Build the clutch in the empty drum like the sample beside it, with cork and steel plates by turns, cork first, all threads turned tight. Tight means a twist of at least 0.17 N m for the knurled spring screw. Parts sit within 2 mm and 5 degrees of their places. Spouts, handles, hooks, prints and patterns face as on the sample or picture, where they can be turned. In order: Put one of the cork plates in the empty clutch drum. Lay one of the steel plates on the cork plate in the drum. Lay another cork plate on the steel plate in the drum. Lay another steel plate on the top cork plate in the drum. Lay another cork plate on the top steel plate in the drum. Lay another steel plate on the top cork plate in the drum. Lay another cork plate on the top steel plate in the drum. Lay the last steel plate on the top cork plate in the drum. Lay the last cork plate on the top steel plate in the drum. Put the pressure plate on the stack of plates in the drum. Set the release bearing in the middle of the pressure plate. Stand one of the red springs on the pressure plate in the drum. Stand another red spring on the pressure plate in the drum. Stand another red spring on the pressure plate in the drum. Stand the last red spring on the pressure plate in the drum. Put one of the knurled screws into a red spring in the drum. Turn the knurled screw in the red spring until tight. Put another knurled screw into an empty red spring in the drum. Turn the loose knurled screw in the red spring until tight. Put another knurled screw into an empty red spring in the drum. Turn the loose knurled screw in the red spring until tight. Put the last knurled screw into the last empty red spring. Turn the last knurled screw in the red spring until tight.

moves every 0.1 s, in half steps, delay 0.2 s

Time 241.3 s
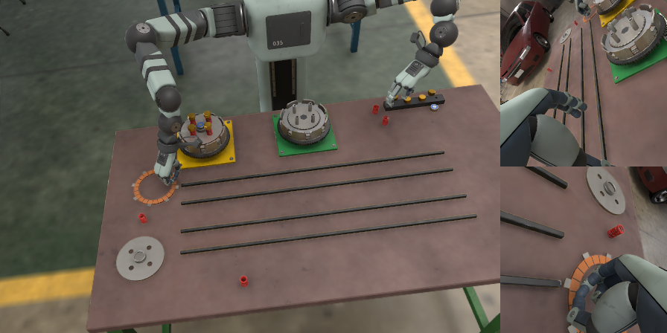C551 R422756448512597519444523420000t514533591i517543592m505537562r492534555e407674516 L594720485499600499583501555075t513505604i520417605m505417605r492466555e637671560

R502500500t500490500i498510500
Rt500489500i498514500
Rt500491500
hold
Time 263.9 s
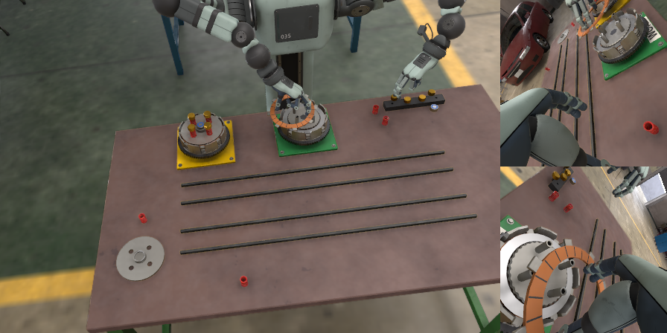C551 R518727490496599488598501479080t510496605i519591604m502590605r492534555e437649521 L601720493499600500583501555075t513505604i520417605m505417605r492466555e644671568

R511514515
hold
hold
hold
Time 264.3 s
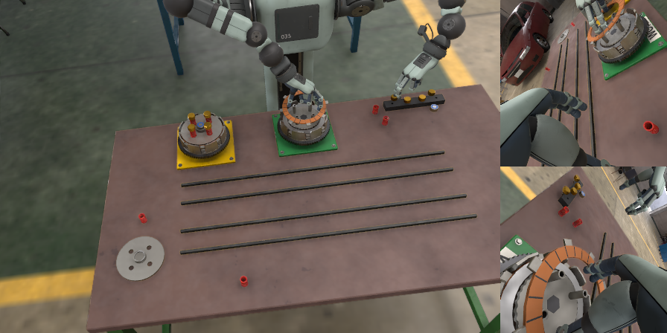C551 R524731495496599488598502483080t510496605i519591604m502590605r492534555e441649519 L601720493499600500583501555075t513505604i520417605m505417605r492466555e644671568

hold
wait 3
R496498502
hold
hold
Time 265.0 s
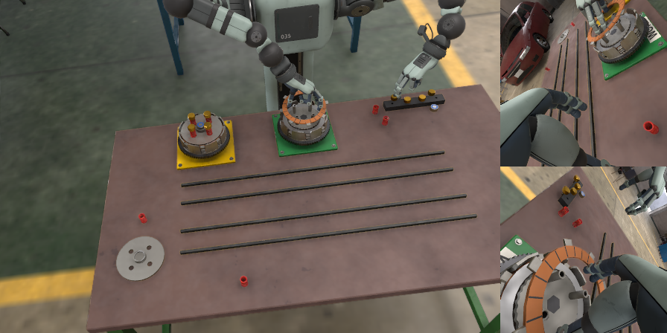C551 R524731495497599488598501483080t510496605i519591604m502590605r492534555e441649519 L601720493499600500583501555075t513505604i520417605m505417605r492466555e644671568

hold
R498512504492502502500e508506492
R500526506482504505500e519504487
R500534506482502505500e525504483
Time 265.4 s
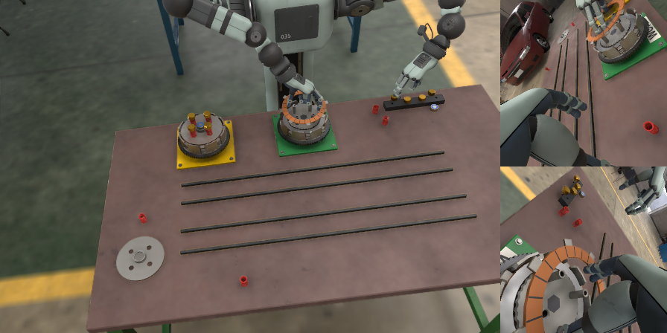C551 R524731495496599487598501482080t510496605i519591604m502590605r492534555e441649519 L601720493499600500583501555075t513505604i520417605m505417605r492466555e644671568

R500534504488502503500
R498530502
R498522502
R498510502
